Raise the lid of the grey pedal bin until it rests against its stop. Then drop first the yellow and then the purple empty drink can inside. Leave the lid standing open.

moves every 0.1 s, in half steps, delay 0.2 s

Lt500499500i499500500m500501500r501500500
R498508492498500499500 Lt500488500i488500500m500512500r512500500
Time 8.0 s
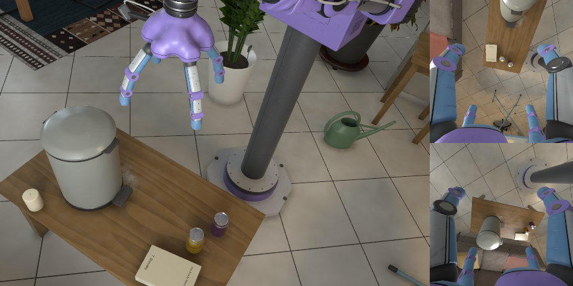C548 R477621545500600500546500411195t500390679i609500679m500609679r391500679 L495618391500600500453500588195t500610679i610500679m500390679r390500679

R495520479493498496500 Li488500500m500512500r512500500
R490536459488498493500 Lt500490500i489500500m500511500r511500500
R487550444483498490500 Lt500494500i489500500m500511500r511500500
R485562434479498488500 Lt500495500i489500500m500511500r511500500
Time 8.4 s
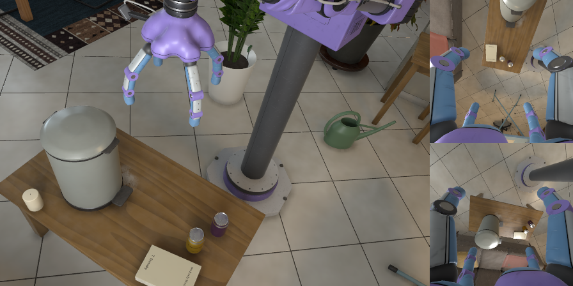C548 R476626540503600495547494412195t500390679i609500679m500609679r391500679 L495618391500600500453500588176t500598679i598500679m500402679r402500679

R485568427476496487500 Lt500495500i489500500m500511500r511500500
R488570423474498486500 Lt500494500i489500500m500511500r511500500
R488572421472498486500 Lt500492500i489500500m500511500r511500500
R488572421471500488500 Lt500492500i489500500m500511500r511500500
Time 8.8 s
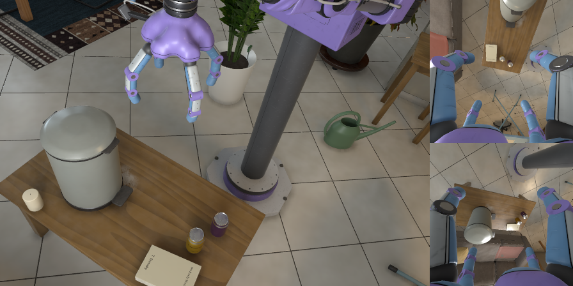C548 R474640525514597480547475415195t500390679i609500679m500609679r391500679 L495618391500600500453500588156t500591679i585500679m500415679r415500679

R490572422471500488500 Lt500491500i489500500m500511500r511500500
R492574422471500488500 Lt500491500i488500500m500512500r512500500
R492576422469502489500 Lt500491500i488500500m500512500r512500500
R493576424467504489500 Lt500491500i495500500m500505500r505500500
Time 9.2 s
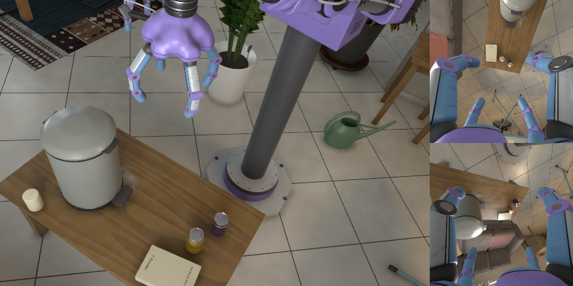C548 R472655508524589461544454423195t500390679i609500679m500609679r391500679 L494618391500600500453500588132t500580679i571500679m500429679r429500679

R495578427467504491500 Lt500491500i495500500m500505500r505500500
R495580427467506491500 Lt500489500i497500500m500503500r503500500
R497580427465506490500 Lt500499500
R500580430465508492500 Lt500491498i484500497m500516497r516500497
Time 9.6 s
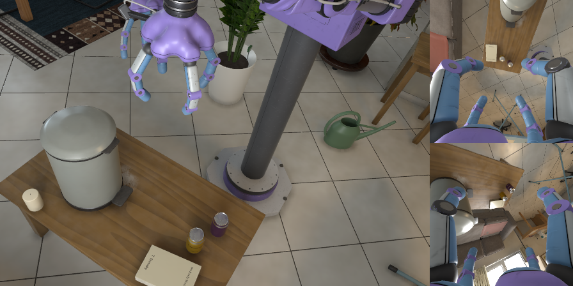C548 R471672492529575441538434435195t500390679i609500679m500609679r391500679 L494618391500600500453500588112t500568679i564500679m500436679r436500679

R501578434463510492500 Lt500495500i499500500m500501500r501500500
R502576438464512494500 Lt500487498i486500497m500514497r514500497
R503574442466514494500 Lt500499501i507500501m500493501r493500501
R503568444466516496500
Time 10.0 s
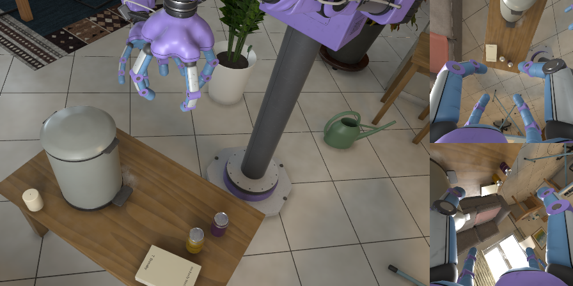C548 R472688477530555422530417453195t500390679i609500679m500609679r391500679 L495618391500600500453500588096t500560678i556500678m500444678r444500678

R504562448466518496500
R504554454466520496500 Lt500502500
R500546457469522497500
R495538462469522497500
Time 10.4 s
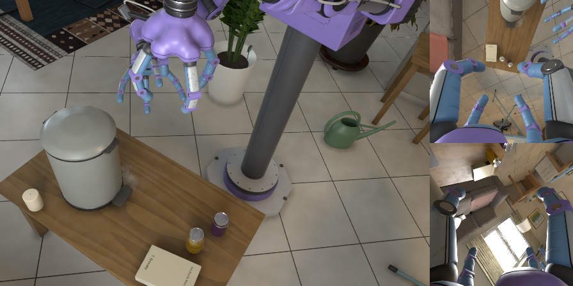C548 R473700465522533408521406472195t500390679i609500679m500609679r391500679 L495618391500600500453500588103t500561679i561500679m500439679r439500679

R490528467470524497500
R485520473471526499500
R482512475473526498500
R479508480475528498500
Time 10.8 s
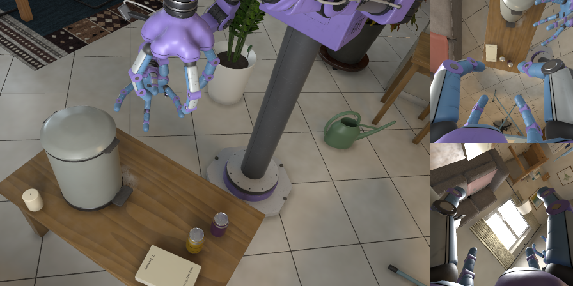C548 R470706457507511401516402490195t500390679i609500679m500609679r391500679 L495618391500600500453500588104t500562679i562500679m500438679r438500679

R477502483475528498500
R478502485475530498500
R476500483477530497500
R478502485483528496500
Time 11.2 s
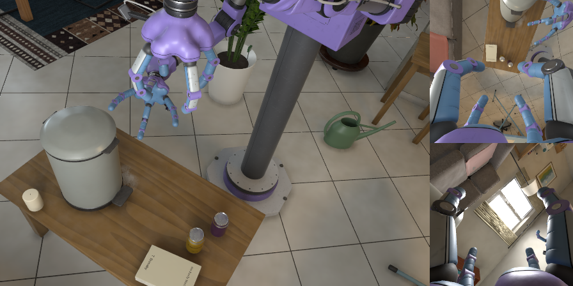C548 R465706453488493401514401506195t500390679i609500679m500609679r391500679 L495618391500600500453500588104t500562679i562500679m500438679r438500679

R483502488485524495500
R488502491489518496500
R492500494493512497500
R495498497496508499500
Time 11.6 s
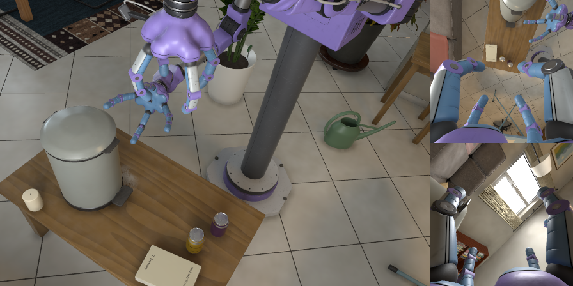C548 R461706451471482406512402515195t500390679i609500679m500609679r391500679 L495618391500600500453500588104t500562679i562500679m500438679r438500679

R498498499498504499500
hold
R500500500
hold
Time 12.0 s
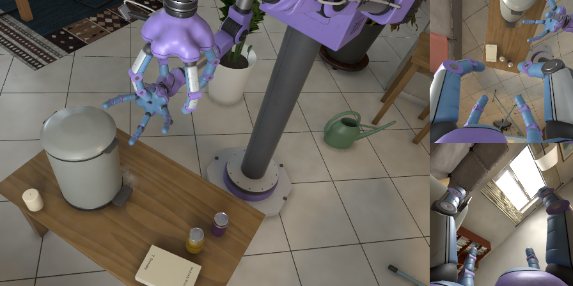C548 R460706450468481407512402516195t500390679i609500679m500609679r391500679 L495618391500600500453500588104t500562679i562500679m500438679r438500679

R492500494
R477500483
R465498473
R458496471
R458492471
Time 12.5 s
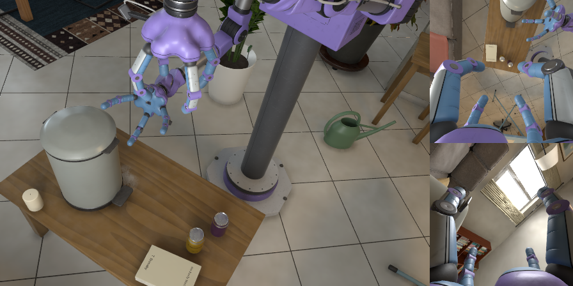C548 R457706448468481407512402516195t500390679i609500679m500609679r391500679 L495618391500600500453500588104t500562679i562500679m500438679r438500679

R463488474
R476480483502502501500
R490472492503502503500
R501466496505502503500
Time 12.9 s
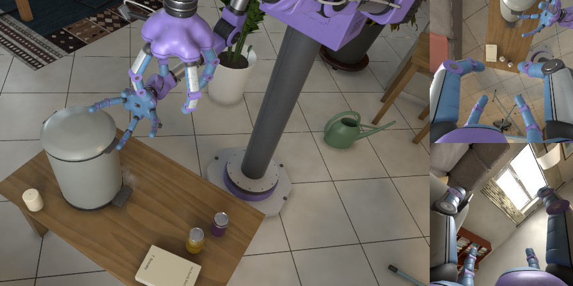C548 R449704442468480407512402516195t500390679i609500679m500609679r391500679 L494618391500600500453500588104t500562679i562500679m500438679r438500679

R503460497505504505500
R503452497505504505500
R501440496506504507500t500502501
R497432497506506509500
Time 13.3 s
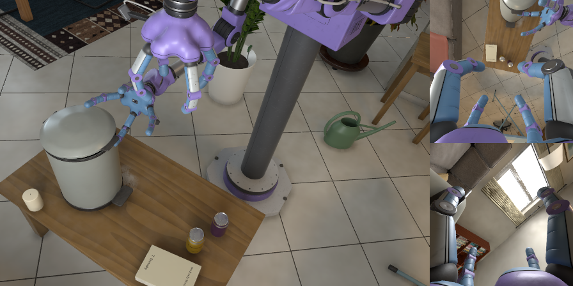C548 R449697441467483407516402513195t500389678i609500679m500609679r391500679 L495618391500600500453500588104t500562679i562500679m500438679r438500679

R494428499507506511500t500503501
R490430500506504509500
R488434501506504509500t500503501
R486440501506506509500
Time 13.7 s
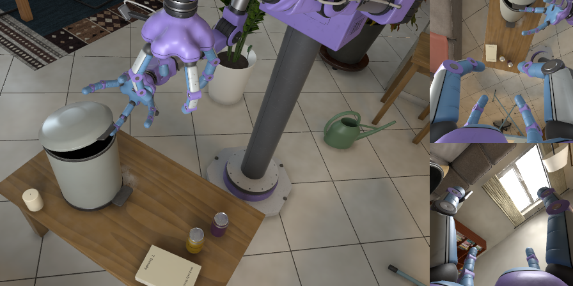C548 R448683441464485408522403507195t500389679i609500679m500609679r391500679 L495618391500600500453500588104t500562679i562500679m500438679r438500679

R482442504506506509500
R479444505506504507500
R477444505508504506500
R471442507508506508500
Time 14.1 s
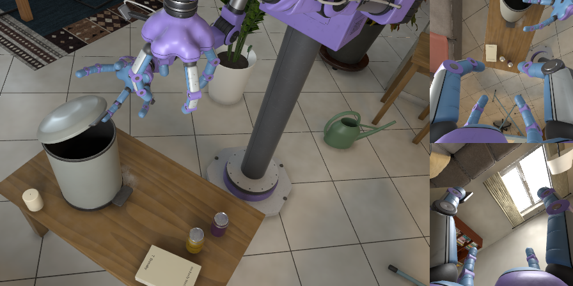C548 R444670441461488409528404501195t500390679i609500679m500609679r391500679 L495618391500600500453500588104t500562679i562500679m500438679r438500679

R463440511509506510500t500502501
R448436516509508512500
R435432519512510516500
R423434524514510517500
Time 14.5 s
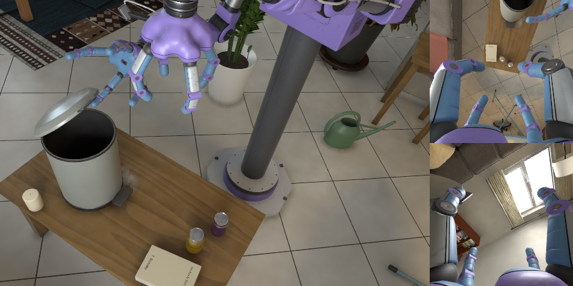C548 R437658443459491409534406494195t500391679i609500679m500609679r391500679 L495618391500600500453500588104t500562679i562500679m500438679r438500679

R416442528514510515500
R416456528511510514500t500501500
R424470526511510514500
R433484522509508512500
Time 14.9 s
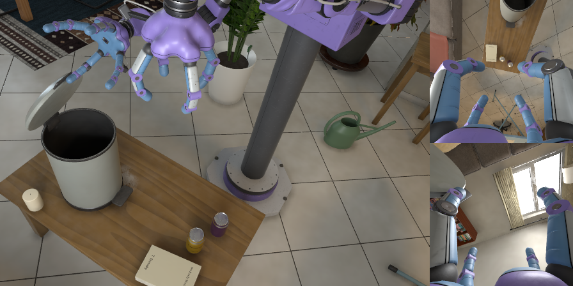C548 R421645449454494412543412483195t500391680i609500679m500609679r391500679 L494618391499600500453500588104t500562679i562500679m500438679r438500679

R445490519508506508500
R454496515506506507500t500499499
R462498513506506507500
R468502512505504505500t500498499
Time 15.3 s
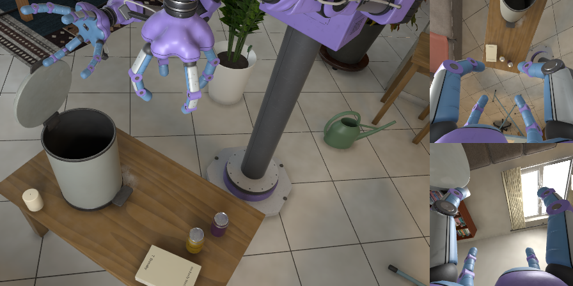C548 R407641453450496413549417475195t500392679i609500679m500609679r391500679 L494618391499600500453500588104t500562679i562500679m500438679r438500679

R471502509503504503500
R477502507503504503500t500499500
R481502506503502503500
R487502505
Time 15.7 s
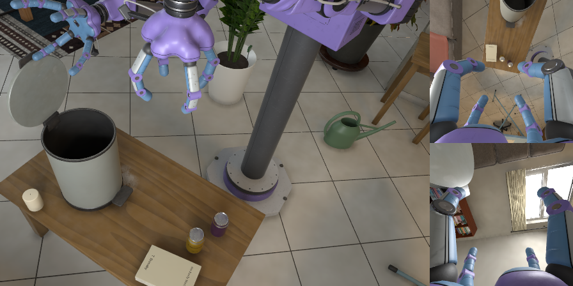C548 R400641455448497415551419471195t500390678i609500679m500609679r391500679 L494618391500600500453500588104t500562679i562500679m500438679r438500679

hold
R498502500
hold
Rt500501500i499500500m500499500r501500500 Lt500499500i499500500m500501500r501500500
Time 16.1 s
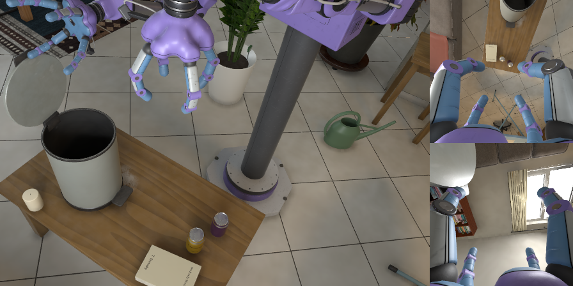C548 R398641456447497415552420470195t500390679i609500679m500609679r391500679 L495618391500600500453500588104t500562679i562500679m500438679r438500679

R502500500501498498500t500513500i488500500m500488500r512500500 L500512498500502500500t500496499i495500499m500505499r505500499
R506498501502496491500 L501532496501504498500t500489498i484500497m500516497r516500497
R513496501504492483500t500511500i489500500m500489500r511500500 L503560493503506495500t500494499i492500499m500508499r508500499
R516496500504486474500t500506500i490500500m500490500r510500500 L504582491505508495500t500502501i503500501m500497501r497500501
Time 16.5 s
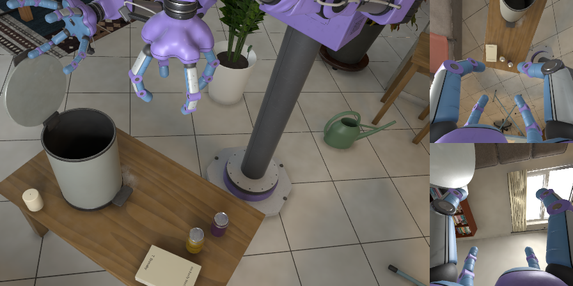C548 R398641456448499414550419470179t500401679i600500679m500600679r400500679 L495620391500600501455500589094t500557678i556500678m500444678r444500678

R520494499505484470500t500505500i489500500m500489500r511500500 L506596490505510495500
R523496501507482468500t500505500i489500500m500489500r511500500 L508604492505512495500
R527498500509482467500t500506500i489500500m500489500r511500500 L511606493505512495500
R530502497509484467500t500507500i489500500m500489500r511500500 L511608493503512495500
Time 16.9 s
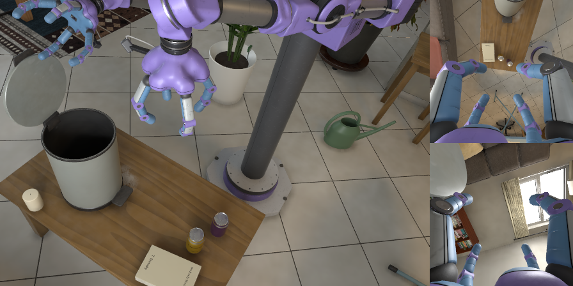C548 R403641456459512410535411472159t500408679i587500679m500587679r413500679 L496640389505600504461498592097t500559679i558500679m500442679r442500679

R532504495508484465500t500508500i489500500m500489500r511500500 L513606495503512495500
R533510492508484465500t500508500i489500500m500489500r511500500 L516608496503512495500
R535518490508484465500t500509500i489500500m500489500r511500500 L518606496503512495500
R536524486508484465500t500509500i488500500m500488500r512500500 L520608497503514495500
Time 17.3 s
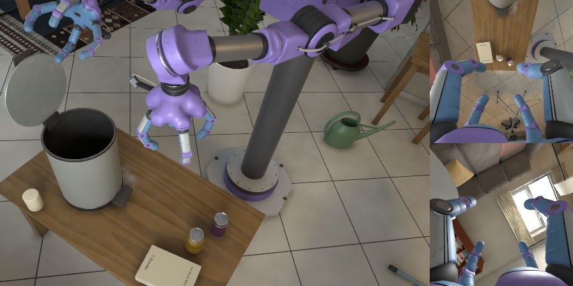C548 R410643455474526407515406469137t500418679i575500679m500575679r425500679 L499663388509599507469497595098t500559679i559500679m500441679r441500679

R537528483508484465500t500509500i495500500m500495500r505500500 L520606499501512498500
R537532481508484465500t500509500i495500500m500495500r505500500 L523606501501512498500
R540536478508484465500t500511500i496500500m500496500r504500500 L525606500501512498500
R540538476509484467500t500503500i494500499m500494499r506500499 L525604500500512498500
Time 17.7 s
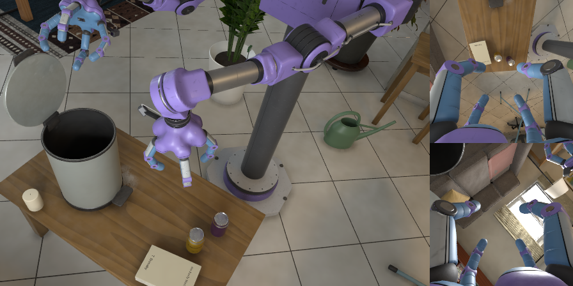C548 R419649452493536407494407465117t500429679i565500679m500565679r435500679 L504686389513599508479495598098t500559679i559500679m500441679r441500679

R542544476509484467500t500513498i477500495m500477495r523500495 L525606502500512498500
R542544476508486465500t500505499i493500499m500493499r507500499 L526604504498512500500
R541546474508486465500t500517497i482500496m500482496r518500496 L528604504498512500500
R543544474508486465500t500498501i512500502m500512502r488500502 L528606504497512503500
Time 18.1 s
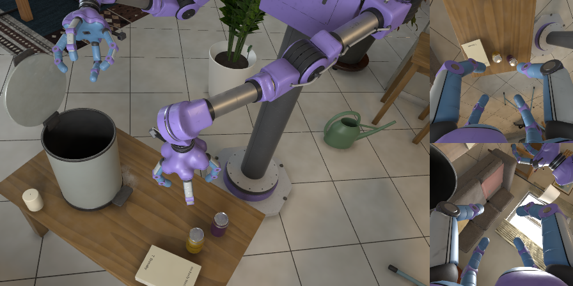C548 R429658447513540409475413458089t500441678i550500677m500550677r450500677 L510708389515599506487495599098t500559679i559500679m500441679r441500679

R543548474508486465500t500496501 L525606502495512503500
R546548475508486465500 L525606502493512506500
R546550475511486467500 L523604501493512506500
R546550475511486467500 L525606500492512508500
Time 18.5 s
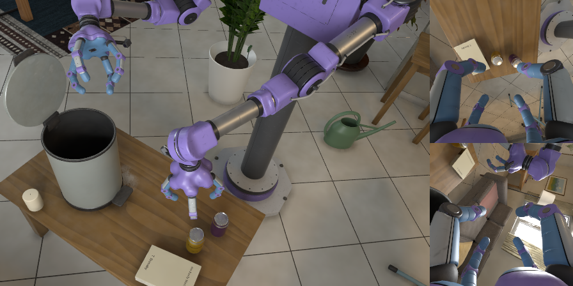C548 R439668441533539414459424450100t500439679i560500678m500559678r441500678 L516731390513599502496498600098t500559679i559500679m500441679r441500679

R547550475510486465500 L522606499488512511500
R550550476510488465500 L520608497487510513500
R548550477511488467500 L515604494485510516500
R548552478511488467500 L511596493483510516500
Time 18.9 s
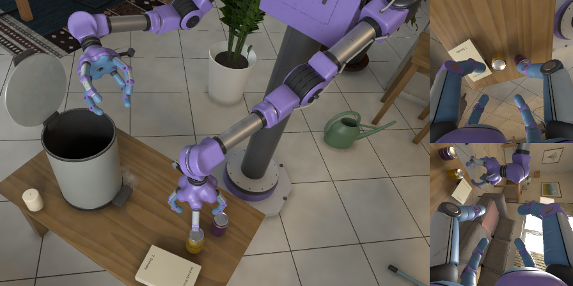C548 R450679436550534421446440440103t500439679i561500679m500561679r439500679 L521754390507600495505505600098t500559679i559500679m500441679r441500679

R551550480510488465500 L507582494485508516500
R552552484510490465500 L505562495487506515500
R550548486509492467500 L503540495491504512500
R547542489510492471500 L501524498494502508500
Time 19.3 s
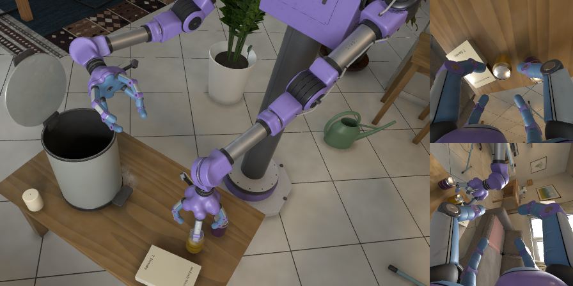C548 R461690432564525428439460432103t500439679i561500679m500561679r439500679 L522771388497599485510515598098t500559679i559500679m500441679r441500679

R535532492508494480500 L499510496
R523520495505496486500 L500504498
R512512499504498493500
R504504499
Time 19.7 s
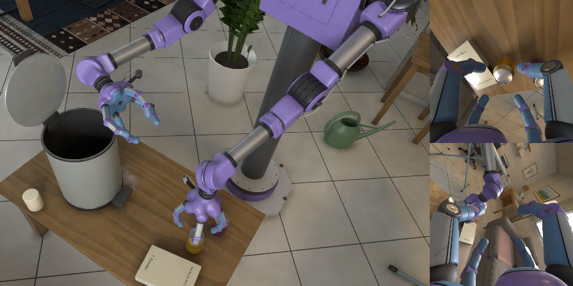C548 R469696431571516432436475427103t500439679i561500679m500561679r439500679 L522774388493598482510518598098t500559679i559500679m500441679r441500679

hold
R500500500500500500500
hold
hold
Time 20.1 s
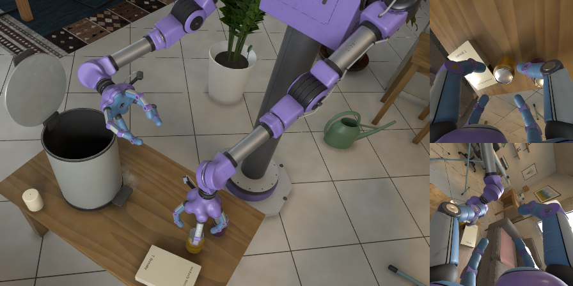C548 R470697431571516432436476427103t500439679i561500679m500561679r439500679 L522774388493598482510518598098t500559679i559500679m500441679r441500679

L500508500497502503500
L501520498493504506500
L505538497490504511500
L509550496487504515500
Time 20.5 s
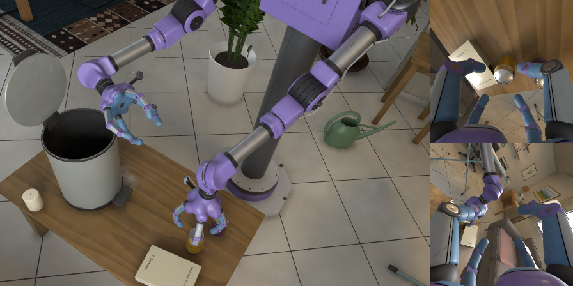C548 R470697431571516432436476427103t500439679i561500679m500561679r439500679 L522776387491598480511521597098t500559679i559500679m500441679r441500679

L509556496486504520500
L505556497483506523500
L502550500483506524500
L503544503483504524500t500499500i499500500m500501500r501500500
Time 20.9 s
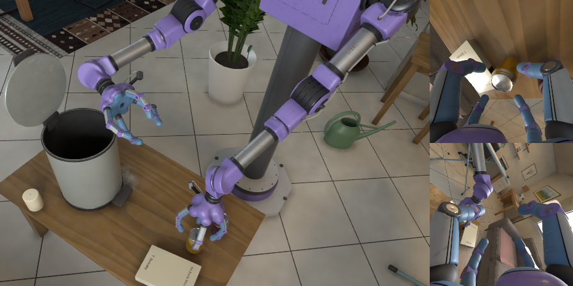C548 R470697431571516432436476427103t500439679i561500679m500561679r439500679 L523787386478593471511532594098t500559679i559500679m500441679r441500679

L502532501486504520500t500495500i495500500m500505500r505500500
L502520501489504515500
L500510502494502510500t500495500i495500500m500505500r505500500
L501508504496500507500t500496500i495500500m500505500r505500500
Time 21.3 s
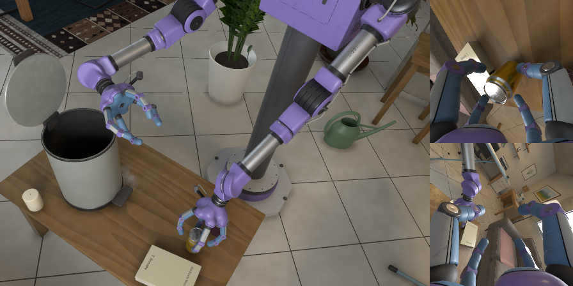C548 R470697431571516432436476427103t500439679i561500679m500561679r439500679 L523793386465586463508542590091t500555679i556500679m500444679r444500679

L498504500t500497499
Lt500494498i492500498m500508498r508500498
Lt500498500i498500500m500502500r502500500
Lt500495499i494500498m500506498r506500498
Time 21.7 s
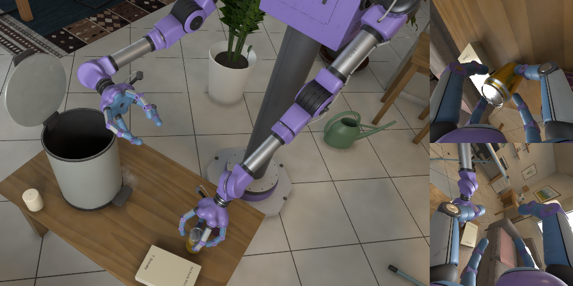C548 R470697431571516432436476427103t500439679i561500679m500561679r439500679 L523794386462584461507544589081t500550678i550500678m500450678r450500678

Lt500498501i498500501m500502501r502500501
Lt500497501i497500501m500503501r503500501
Lt500498501
Lt500496501i496500501m500504501r504500501
Lt500501500i495500500m500501500r505500500
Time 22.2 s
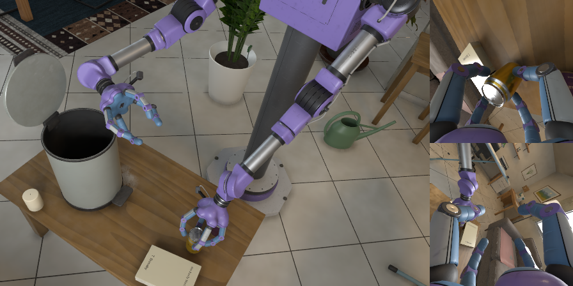C548 R470697431571516432436476427103t500439679i561500679m500561679r439500679 L523795386462584461507544589073t500546679i546500679m500454679r454500679

Li495500500m500499500r505500500
Li498500500r501500500
Lt500494499i495500498m500507498r506500498
Lt500490497i489500496m500513496r511500496
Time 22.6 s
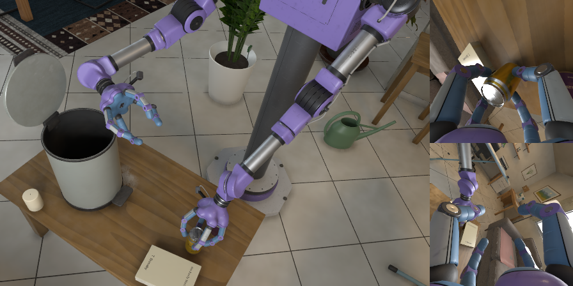C548 R470697431571516432436476427103t500439679i561500679m500561679r439500679 L523795386462584461507544589073t500547679i543500679m500454679r457500679

Lt500488497i486500495m500516495r515500495
Li486500495r514500495
Lr514500495
hold
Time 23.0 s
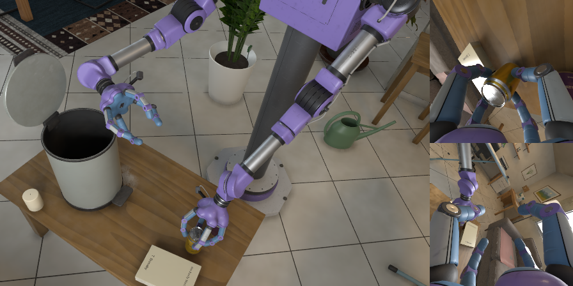C548 R470697431571516432436476427103t500439679i561500679m500561679r439500679 L523795386462584461507544589066t500543678i541500678m500457678r458500679

hold
R506488488500498500500 L491490498
R514474474499496502500 L480478494500498502500
R524458462499494502500 L465458492503496503500
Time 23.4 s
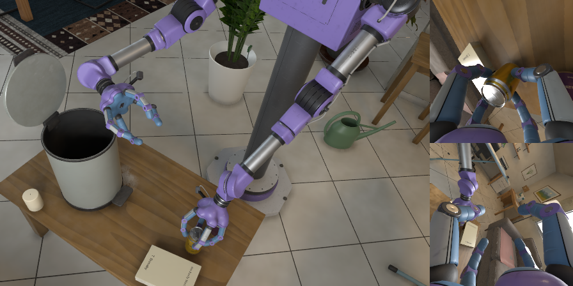C548 R470696430572516432436476427103t500439679i561500679m500561679r439500679 L523794386462584461507544589066t500543679i541500678m500458678r458500679

R530450454499494502500 L455442490505494503500
R532440445497494505500 L443426486505492505500
R534438443497494505500 L441414483504490507500
R531442450 L440408481504488509500
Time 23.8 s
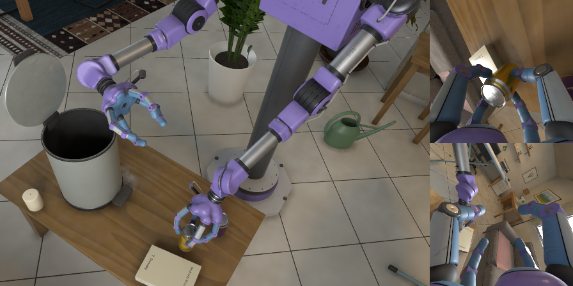C548 R476686420574517435440473424103t500439679i561500679m500561679r439500679 L513782384461584462502542591066t500543679i541500678m500458678r458500679

R527450457499498502500 L444406480503488512500
R521464468499498504500 L449404473502486516500
R515474478499498502500 L452404470500486518500
R507486488 L455406465497484523500
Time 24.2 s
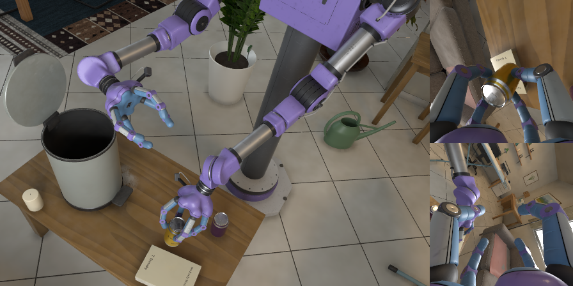C548 R482675411575519437443471423103t500439679i561500679m500561679r439500679 L501762379458581460490539591066t500543679i541500678m500458678r458500679

L460412462496482526500
L472426459495480530500
L480442459491480533500
L490458465489482533500
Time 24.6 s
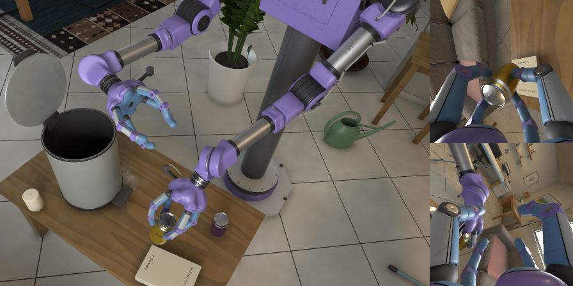C548 R483673409576518437443471423103t500439679i561500679m500561679r439500679 L493743371449572452471537588066t500543679i541500678m500458678r458500679

L493466469489482533500
L498474476490484535500
L500476482490488535500
L503478487490490537500
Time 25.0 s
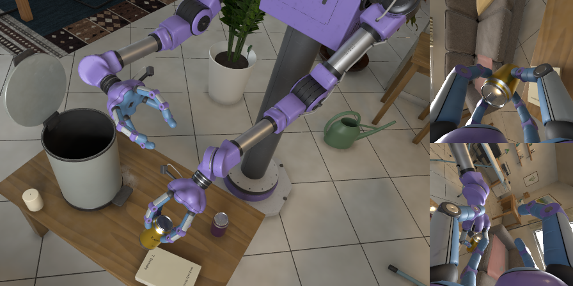C548 R483673409575518437443471423103t500439679i561500679m500561679r439500679 L490734364441555441451533580066t500543679i541500678m500458678r458500679

L504478489490492537500i488499496r514501495
L507476494493496539500
L509476496494500536500
L512484497496500526500
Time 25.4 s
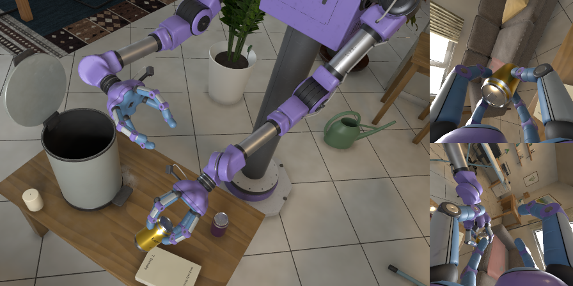C548 R483673409575518437443471423103t500439679i561500679m500561679r439500679 L491728361432534434438523575066t500543679i541500678m500458678r458500679

L508490498497502515500
L502494501498504511500
L500496502500504508500
L502496501501504506500
